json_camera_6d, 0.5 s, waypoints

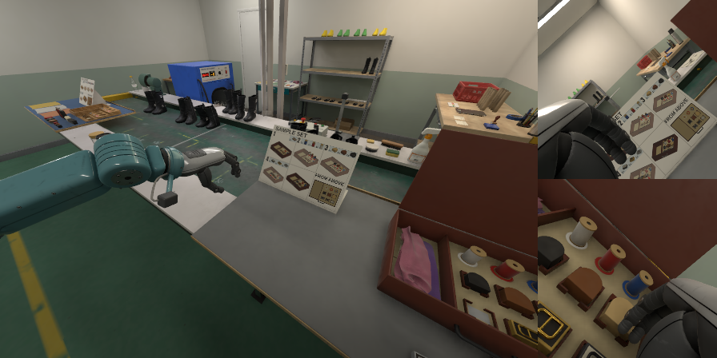R 668 345 354, 0 80 60, 59 -49 64, 41, tips 15 19 124, 22 74 125, 4 75 125. L -108 4 470, 28 53 80, -62 74 -27, 41, tips 15 -19 124, 21 -75 125, 4 -75 125. Base. Head 0 37. Camera 592, 0 -80 -60
{"right": {"position": [0.668, 0.345, 0.354], "rotation": [-0.806, -0.357, 0.472, 0.592, -0.487, 0.642], "gripper": 0.041, "thumb": [0.015, 0.019, 0.124], "index": [0.022, 0.074, 0.125], "middle": [0.004, 0.075, 0.125]}, "left": {"position": [-0.108, 0.004, 0.470], "rotation": [0.732, 0.417, -0.539, -0.620, 0.735, -0.274], "gripper": 0.041, "thumb": [0.015, -0.019, 0.124], "index": [0.021, -0.075, 0.125], "middle": [0.004, -0.075, 0.125]}, "base": [0.000, 0.000, 0.000], "head": [0.001, 0.649]}

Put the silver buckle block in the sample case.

{"right": {"position": [0.668, 0.309, 0.327], "rotation": [-0.806, -0.361, 0.469, 0.592, -0.492, 0.638], "gripper": 0.041, "thumb": [0.015, 0.019, 0.124], "index": [0.021, 0.074, 0.125], "middle": [0.004, 0.075, 0.125]}, "left": {"position": [-0.108, -0.032, 0.441], "rotation": [0.732, 0.417, -0.538, -0.620, 0.735, -0.274], "gripper": 0.042, "thumb": [0.016, -0.019, 0.124], "index": [0.021, -0.075, 0.125], "middle": [0.004, -0.075, 0.125]}, "base": [0.000, 0.000, 0.000], "head": [0.003, 0.648]}
